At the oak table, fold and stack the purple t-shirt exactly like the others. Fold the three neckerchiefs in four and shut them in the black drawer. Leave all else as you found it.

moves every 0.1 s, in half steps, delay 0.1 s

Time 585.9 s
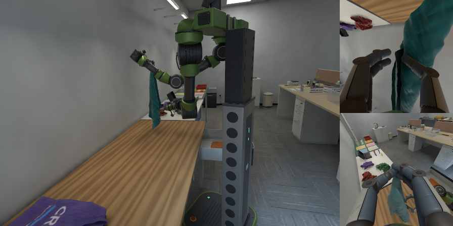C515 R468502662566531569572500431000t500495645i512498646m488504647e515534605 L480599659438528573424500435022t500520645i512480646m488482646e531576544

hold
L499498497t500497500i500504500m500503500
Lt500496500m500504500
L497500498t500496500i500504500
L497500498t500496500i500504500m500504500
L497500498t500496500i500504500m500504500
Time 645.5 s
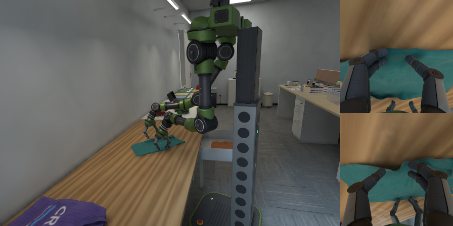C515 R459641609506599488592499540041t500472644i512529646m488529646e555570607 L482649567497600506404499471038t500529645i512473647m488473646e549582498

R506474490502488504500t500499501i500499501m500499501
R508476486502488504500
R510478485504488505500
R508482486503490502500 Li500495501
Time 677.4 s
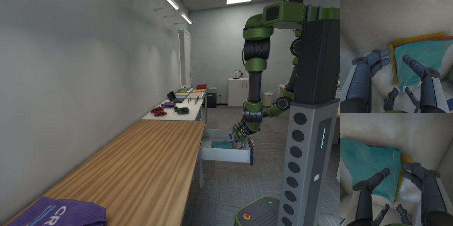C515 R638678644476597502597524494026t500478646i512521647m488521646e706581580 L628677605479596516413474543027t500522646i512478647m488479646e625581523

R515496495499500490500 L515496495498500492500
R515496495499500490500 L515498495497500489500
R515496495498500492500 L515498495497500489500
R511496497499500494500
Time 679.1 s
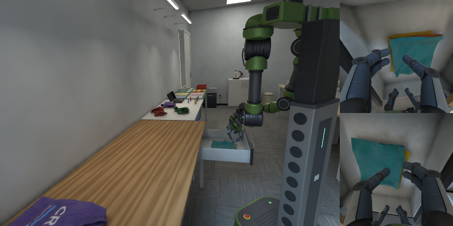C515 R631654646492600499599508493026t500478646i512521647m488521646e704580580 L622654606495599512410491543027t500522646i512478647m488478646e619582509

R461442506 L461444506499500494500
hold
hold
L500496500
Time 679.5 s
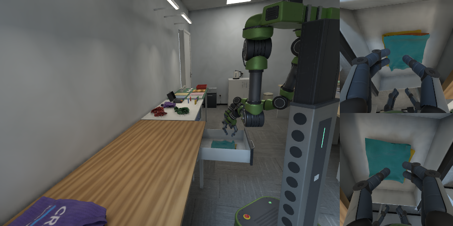C515 R625645648496600498600504493026t500478646i512521647m488521646e700579582 L615645607499599511410494543027t500522646i512479647m488478646e619582508

hold
hold
R523490516502502501500 L525496497502490489500t500495500i500505500m500504500
R545480533503504502500 L550494496504480479500
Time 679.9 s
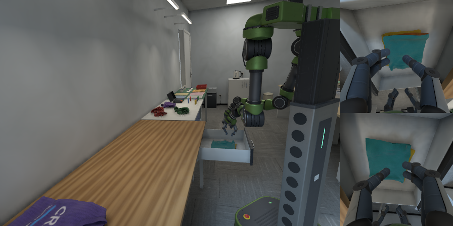C515 R625645648496600498600504493026t500478646i512521647m488521646e701579582 L615645607499599511410494543026t500522646i512479647m488479646e619582508

R564472545503506502500 L567490495505474470500t500495500i500506500m500504500
R569470545506506501500 L571490495506472468500t500495500i500506500m500504500
R570470543506506501500 L569488496506472468500t500495500i500506500m500504500
R570470539506506501500 L566490496506472468500t500495500i500505500m500504500
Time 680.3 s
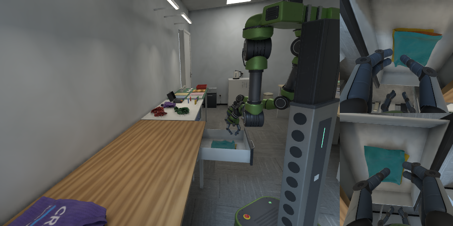C515 R635641655494600500599506490026t500478646i512521647m488521646e705580581 L626644606513598515405508529014t500515646i512486647m488484646e619582509

R571470537506506501500 L563490497506472468500m500505500
R570468534506506501500 L563490497506472468500m500504500
R572468533506506501500 L560488498503470469500t500497499i500503499m500502500
R574468529504506500500 L559488499502468471500t500499500i500501500m500502500
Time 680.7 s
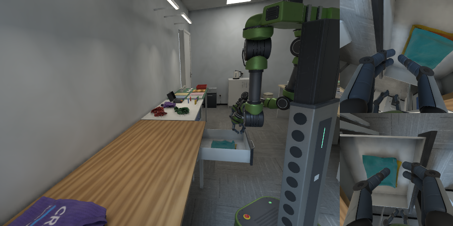C515 R647636662493600504599507487026t500478646i512521647m488521646e708581580 L638642606528594522404525513005t500511646i512490647m488488646e618582508

R574468525504506500500 L558486501501466475500
R573468522506506501500 L556486502501466475500i500499500
R574468520506506501500 L553486502501466475500
R576470519507508500500 L550488503501466475500
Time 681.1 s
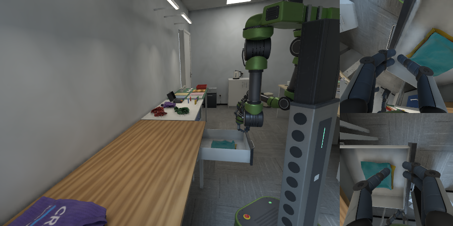C515 R660631667492599507598509484026t500478646i512521647m488521646e711581578 L648640607537588529408540495003t500511645i512490647m488490646e618582509

R577468517507506500500 L546490505500464477500
R578468515507506500500 L543492506500464477500
R579466514507506500500 L539496505498462480500
R581468510506506499500 L539496505499462483500
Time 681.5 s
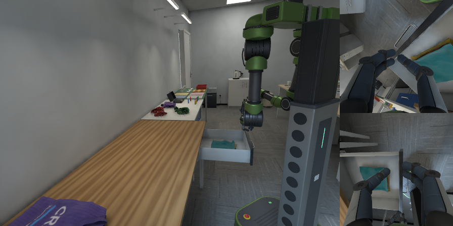C515 R673625670492599512597510480026t500478646i512521647m488521646e714582576 L656638608541583538418552476004t500511646i512490647m488490646e619582510

R580466505507506497500 L536498506498460485500
R579466502508506498500 L535498505500460486500
R578466496508508498500 L532498506500460486500
R577468494508506498500 L529498506500460486500
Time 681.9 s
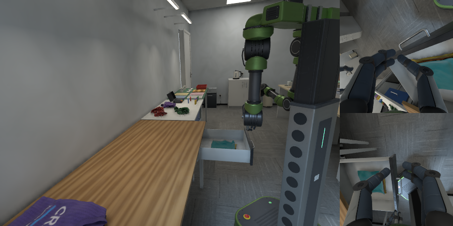C515 R687620671493598516597510477026t500478646i512521647m488521646e715582573 L662638610539579547431559458004t500511646i512490647m488490646e619582511

R577466489507506497500 L526498507500460486500
R577466489507506497500 L523500505500460486500
R577464486507506497500 L520500505500460488500
R578466485509506496500 L517500506499460490500
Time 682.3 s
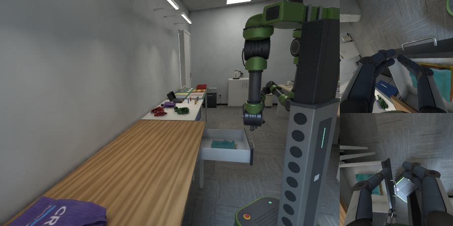C515 R700614670495598520596511474026t500478646i512521647m488521646e716582570 L666638611533577555448564443004t500511646i512490647m488490646e620582513

R577464482509506496500 L517500506500458493500
R574464480508506495500 L516500505500458493500
R573464477508506495500 L514502504500458493500
R572464472509506494500 L512502503500458493500
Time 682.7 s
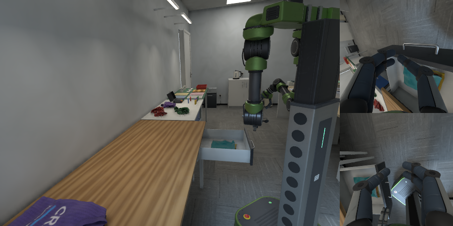C515 R713608667497597525595510471026t500478646i512521647m488521646e716582567 L669638613521575562467565432004t500511646i512490647m488490646e621582515

R571464469509506494500 L512502500501458494500
R565464467509506494500 L513500498500458496500
R546474475 L513502494500458496500
L513500494500458496500
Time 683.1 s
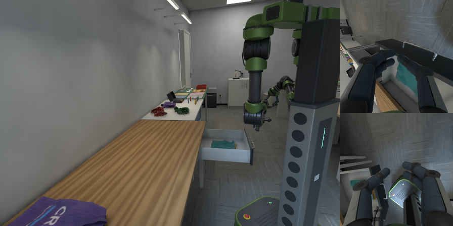C515 R725603663501595531594509468026t500478646i512521647m488521646e716582563 L671639613508575566487566426004t500511646i512490647m488490646e623582517

L511500493502458497500
L511500493502458497500
L511500493502458497500
L511502493502458497500
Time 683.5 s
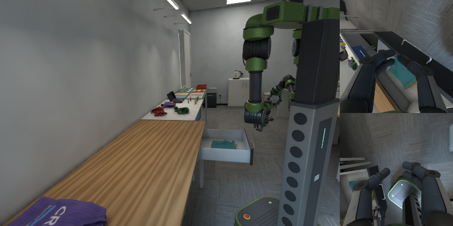C515 R727602662502595531594508468026t500478646i512521647m488521646e716582564 L673639613492574567507567426004t500511646i512490647m488490646e625582519

L510506495503458499500
L509514496503458502500
L509524501505458503500
L508538503507458507500
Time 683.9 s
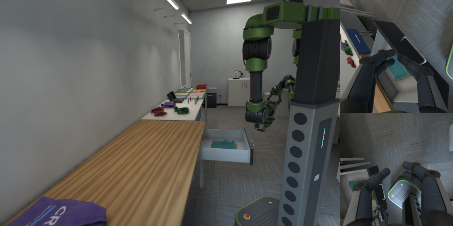C515 R727602662502595531594508468026t500478646i512521647m488521646e716582564 L674641612476573564525568431004t500511646i512490647m488490646e629581523

L506552506511460509500
L505564508516464512500
L504576509519466514500
L503584507521470515500
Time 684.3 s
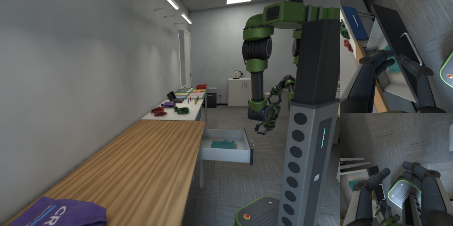C515 R727602662502595531594508468026t500478646i512521647m488521646e716582564 L675650614457567561535575443004t500511646i512490647m488490646e637579529

L503584502524474515500
L502582497527478514500
L501562494521486511500
hold
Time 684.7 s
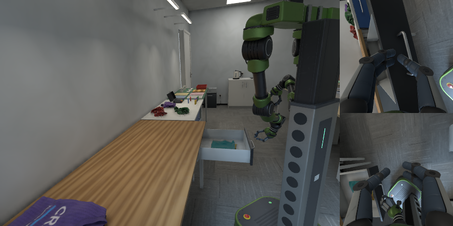C515 R727602662502595531594508468026t500478646i512521647m488521646e716582564 L675664615441553562535585461004t500511646i512490647m488490646e649573538

L499512494504498500500
hold
R498498496
hold
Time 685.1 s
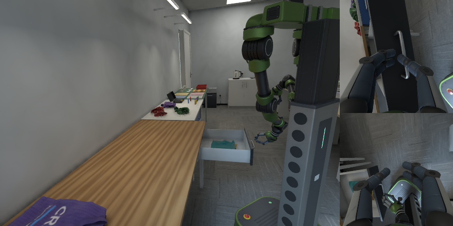C515 R727602662502595531594508468026t500478646i512521647m488521646e716582563 L675666614440550562535587465004t500511646i512490647m488490646e651572539

hold
hold
hold
L497500498
hold
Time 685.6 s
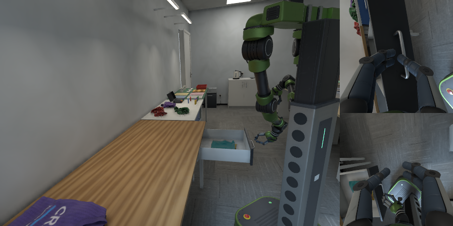C515 R727602662502595531594508468026t500478646i512521647m488521646e716582563 L675667614440550562535587465004t500511646i512490647m488490646e651572539

hold
L499498497
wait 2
L487500502
L475500503
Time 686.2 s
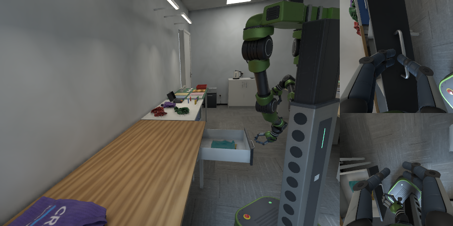C515 R727602662502595531594508468026t500478646i512521647m488521646e716582563 L675667614440550562535587464004t500511646i512490647m488490646e650573539

L465504504
L465504504
L469504504500500500500
L474502505
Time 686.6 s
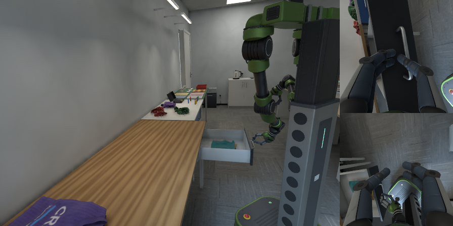C515 R727602662502595531594508468026t500478646i512521647m488521646e716582563 L669667615440550562535587464004t500511646i512490647m488490646e646574538

L476500504
L481498504
L482498503
L480498502
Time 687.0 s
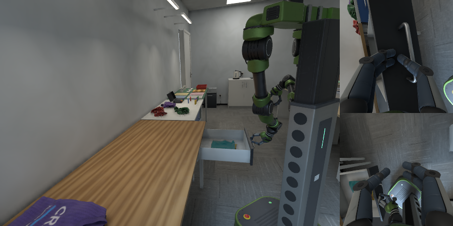C515 R727602662502595531594508468026t500478646i512521647m488521646e716582563 L666667616440550562535587464003t500511646i512490647m488491646e644575537

L473500502
L465502504m500495502
L455504505m500492504
L449506506m500489506
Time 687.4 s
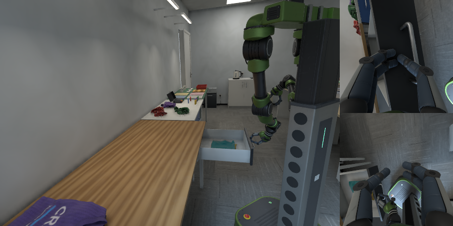C515 R728602662502595531594509468026t500478646i512521647m488521646e716582563 L664667618440550562535587464000t500511646i512490647m488498642e641576535

L442506506m500487507
L438506509m500486507
L433504510m500485507
L427504511m500484506
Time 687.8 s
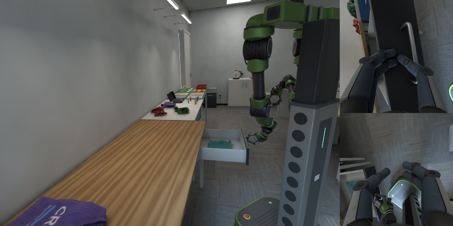C515 R727602662502595531594508468026t500478646i512521647m488521646e716582563 L656667619440550562535587464001t500511646i512490647m488496644e637578533

L423504514m500483506
L419504513m500482506
L415502515m500482506
L415502515m500481506
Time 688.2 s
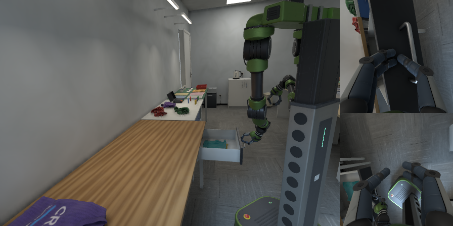C515 R727602662502595531594509468026t500478646i512521647m488521646e716582563 L645667622440550562535586464001t500511646i512490647m488495645e631579531

L413502514m500480506
L415502515m500480506
L415500515m500479506
L415500515m500479506
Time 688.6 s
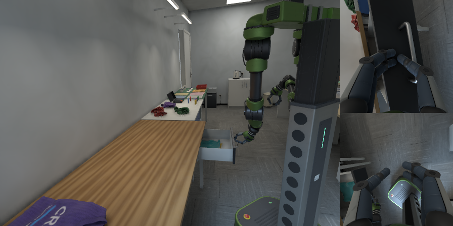C515 R727602662502595531594508468026t500478646i512521647m488521646e716582563 L632667625440550562535586464002t500511646i512490647m488493645e627580529

L415500515m500478506
L414500517
L413500514m500477506
L415498515
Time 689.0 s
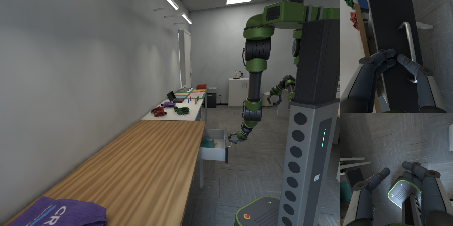C515 R727602662502595531594508468026t500478646i512521647m488521646e716582563 L620668628440550562535586464002t500511646i512490647m488492646e624581528

L415498515m500477506
L415498515
L417498517m500477506
L419498516
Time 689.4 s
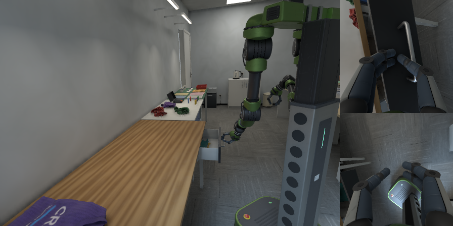C515 R727602662502595531594508468026t500478646i512521647m488521646e716582563 L607668631440550562535586464003t500511646i512490647m488491647e622581529

L422498515
L425498515
L429498515
L432498514
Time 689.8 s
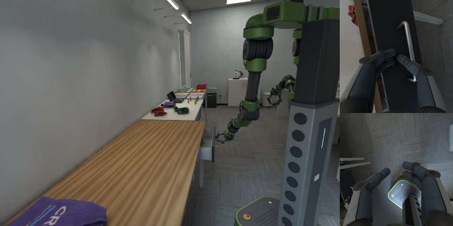C515 R727602662502595531594508468026t500478646i512521647m488521646e716582563 L595668633440550562535586464004t500511646i512490647m488489647e619580531

L438498513
L443496512
L451496510
L457496509m500480504
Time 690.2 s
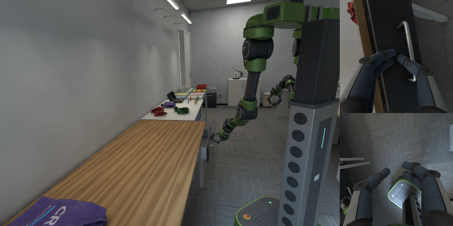C515 R727602662502595531594508468026t500478646i512521647m488521646e716582563 L587668636440550562535586464004t500511646i512490647m488489647e618580534

L462498507
L468498506
L474496505m500481504
L479496503
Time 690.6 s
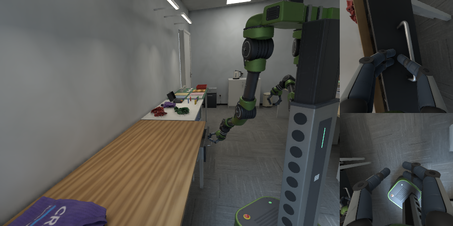C515 R727602662502595531594508468026t500478646i512521647m488521646e716582563 L582668637440550562535586464004t500511646i512490647m488488647e616579535

Lm500482504
hold
Lm500482505
L490498501
Lm500482505
Lm500483505
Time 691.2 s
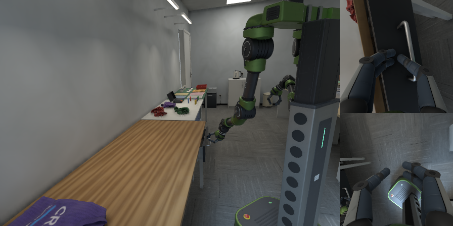C515 R727602662502595531594508468026t500478646i512521647m488521646e716582563 L581668637440550562535586464004t500511646i512490647m488489647e616579536

L487498502
L485498502501498503500
L482498503502498504500
L481498504504498505500m500484505
L479498503505500503500
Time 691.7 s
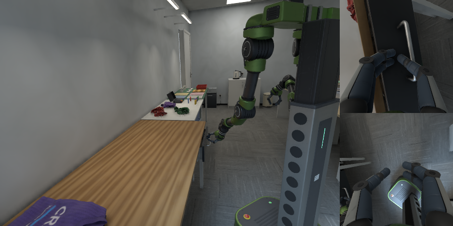C515 R727602662502595531594508468026t500478646i512521647m488521646e716582563 L580668637439549562534587465004t500511646i512490647m488489647e616579536

L479498503505500503500
L479498503505500503500
L479498503505498503500m500484504
L479498503505498503500
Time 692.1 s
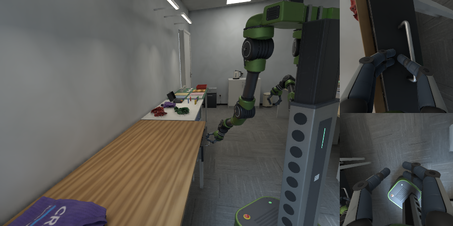C515 R727602662502595531594508468026t500478646i512521647m488521646e716582563 L578668638438546564532589467004t500511646i512490647m488489647e616579537

L479498503504498505500
L479498503504498505500
L479498503504500505500
L479498503505500503500
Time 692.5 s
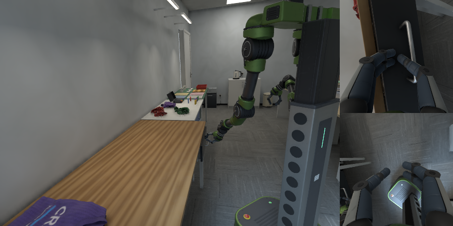C515 R727602662502595531594508468026t500478646i512521647m488521646e716582563 L576668639437543564530590469003t500511646i512490647m488491646e615578538

L479498503505498503500m500483505
L480498502
L480498502
L482498503502500501500
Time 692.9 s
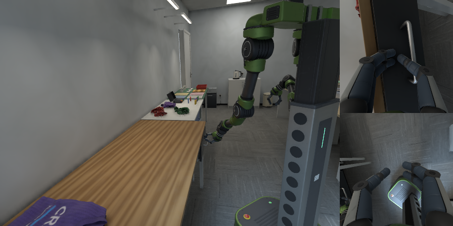C515 R727602662502595531594508468026t500478646i512521647m488521646e716582563 L574668639436541565529591471003t500511646i512490647m488490646e615578539

L482496503
L483496504m500483505
L485496502
L485496502
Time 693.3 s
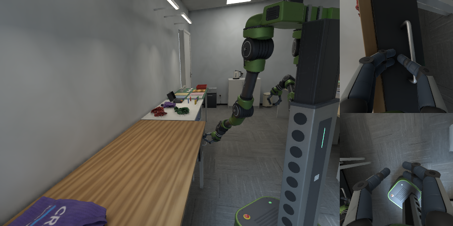C515 R727602662502595531594508468026t500478646i512521647m488521646e716582563 L572668639436541565528591471004t500511646i512490647m488490647e614578539

L483496504
L481496504
L479498503
L478498505
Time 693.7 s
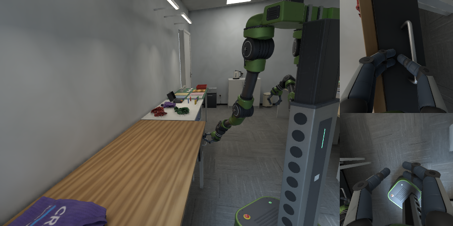C515 R728602662502595531594509468026t500478646i512521647m488521646e716582563 L572667640436540566528591471003t500511646i512490647m488492645e614578540

L499500497
Lm500480507
Lm500479507
hold
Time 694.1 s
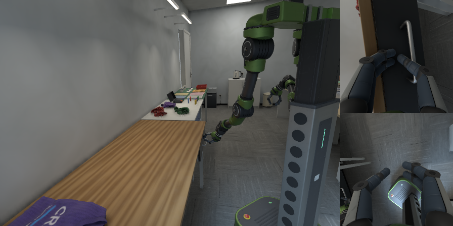C515 R727602662502595531594508468026t500478646i512521647m488521646e716582563 L572668639436541565528591471004t500511646i512490647m488490647e614578539

hold
Lm500482505
L500494500
L517492496m500483505
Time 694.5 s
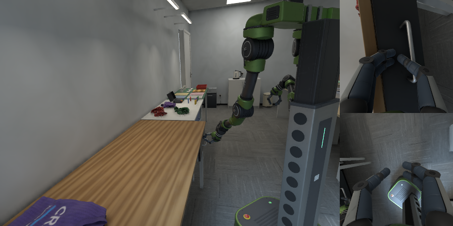C515 R727602662502595531594508468026t500478646i512521647m488521646e716582563 L573668639436541565528591471004t500511646i512490647m488488648e614578539

L535490493
L550486488m500489503
L556484483m500504498
L557478481m500514496
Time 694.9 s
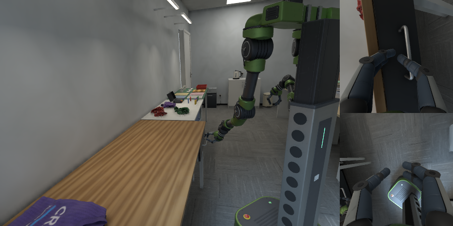C515 R727602662502595531594508468026t500478646i512521647m488521646e716582563 L579666637436541565528591471011t500511646i512490647m488475652e617579534

L555476480m500514495
L552474481
L542476481m500505498
L526484488
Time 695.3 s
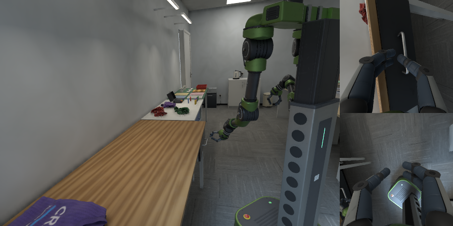C515 R727602662502595531594508468026t500478646i512521647m488521646e716582563 L589662634436541565528591471004t500511646i512490647m488489647e619581528

hold
hold
hold
Rt500498500i500502500m500502501 L516490489497504498500t500503500i500498500m500498500
Rt500489500i500511500m500511501 L534480479494504494500t500511500i500489500m500489500
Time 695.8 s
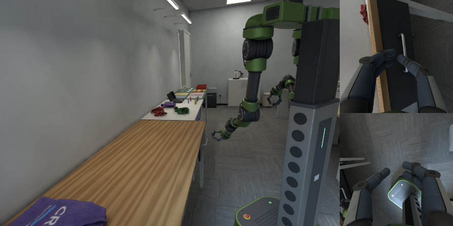C515 R727602662502595531594508468026t500478646i512521647m488521646e716582563 L590661634436541565528591471004t500511646i512490647m488490647e619581526

Rt500481500i500519500m500519500 L546472475493506493500t500519500i500481500m500481500
Rt500476500i500525500m500525500 L545466476493504493500t500524500i500476500m500478500
Rt500477500i500524500m500524500 L543464477494504494500t500526500i500475500m500475500
Rm500516499 L540462478494504494500t500527500i500473500m500472500
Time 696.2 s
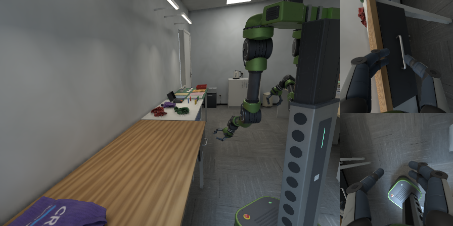C515 R727602662502595531594508468069t500456646i512542647m488542647e716582563 L597657630439546565531589466046t500533646i512469647m488470647e620582520

Ri500508499m500508499 L538462477494504494500
L537460478494504494500
L536458476494504494500
L536456476494504494500
